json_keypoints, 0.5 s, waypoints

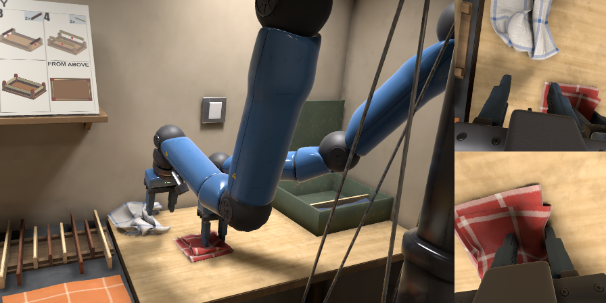R 471 136 14, 0 3 -100, -1 -100 -3, 40. L 535 274 108, 31 1 -95, 0 -100 0, 52. Base. Camera -424 577 549, 85 -45 -26, -45 -89 5
{"right": {"points": [470.9, 132.2, 134.4, 471.3, 166.1, 15.4, 470.7, 105.8, 13.5]}, "left": {"points": [498.0, 273.6, 222.2, 535.1, 238.4, 107.9, 535.0, 310.1, 108.3]}, "base": [0.0, 0.0, 0.000]}

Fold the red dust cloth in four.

{"right": {"points": [471.2, 138.1, 132.0, 470.7, 167.4, 13.2, 470.2, 119.2, 11.1]}, "left": {"points": [498.4, 273.5, 222.3, 535.4, 238.3, 107.9, 535.3, 310.0, 108.3]}}
